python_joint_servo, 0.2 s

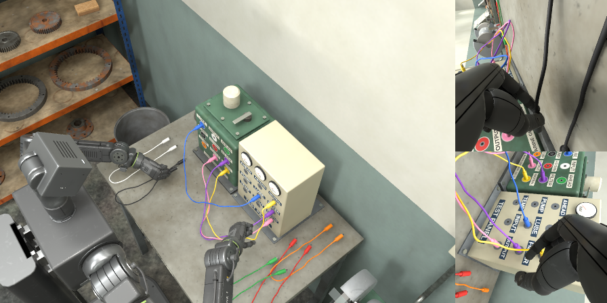R joints 14 81 -22 137 46 -42 -21, 468 -262 211, 67 -27 -69, 37 93 0, 9, tips 13 24 104, 13 55 105, 5 36 62, -8 34 56, -18 33 50. L joints -8 58 -23 117 74 -22 -98, 441 211 32, 80 -5 -60, 7 100 1, 0, tips 12 -32 104, 13 -47 106, 6 -37 54, -8 -34 49, -18 -33 44. Torso joints 791. Base. Camera 74 -689 1464, 35 47 -81, 80 -60 -1
right.servo_j([0.237, 1.405, -0.379, 2.388, 0.801, -0.736, -0.359])
right.gripper.move(0.009)
right.move_thumb(0.013, 0.024, 0.104)
right.move_index(0.013, 0.055, 0.105)
right.move_middle(0.005, 0.036, 0.062)
right.move_ring(-0.008, 0.034, 0.056)
right.move_little(-0.018, 0.033, 0.050)
left.servo_j([-0.147, 1.010, -0.407, 2.045, 1.296, -0.379, -1.709])
left.gripper.move(0.000)
left.move_thumb(0.012, -0.032, 0.104)
left.move_index(0.013, -0.047, 0.106)
left.move_middle(0.006, -0.037, 0.054)
left.move_ring(-0.008, -0.034, 0.049)
left.move_little(-0.018, -0.033, 0.044)
torso.move(0.791)
base.move(0.000, 0.000, 0.000)

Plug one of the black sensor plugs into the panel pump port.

right.servo_j([0.239, 1.402, -0.380, 2.387, 0.802, -0.738, -0.361])
right.gripper.move(0.010)
right.move_ring(-0.008, 0.034, 0.055)
left.servo_j([-0.248, 1.078, -0.307, 2.157, 1.243, -0.380, -1.602])
left.move_thumb(0.014, -0.041, 0.101)
left.move_index(0.014, -0.038, 0.102)
left.move_ring(-0.008, -0.034, 0.050)
left.move_little(-0.017, -0.033, 0.044)
